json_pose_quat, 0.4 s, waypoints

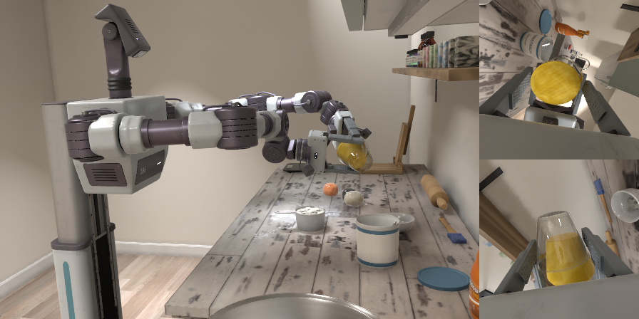R 700 96 234, 99 3 -13, -13 28 -95, 80. L 686 131 244, 27 -89 -37, 12 -35 93, 93. Camera 704 -1182 470, -25 95 -18, 97 25 -5
{"right": {"position": [0.700, 0.096, 0.234], "rotation": [0.534, -0.458, 0.596, -0.387], "gripper": 0.080}, "left": {"position": [0.686, 0.131, 0.244], "rotation": [0.554, 0.819, 0.129, 0.078], "gripper": 0.093}}

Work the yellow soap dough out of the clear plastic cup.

{"right": {"position": [0.700, 0.096, 0.235], "rotation": [0.535, -0.456, 0.596, -0.388], "gripper": 0.074}, "left": {"position": [0.687, 0.130, 0.239], "rotation": [0.553, 0.820, 0.127, 0.080], "gripper": 0.057}}
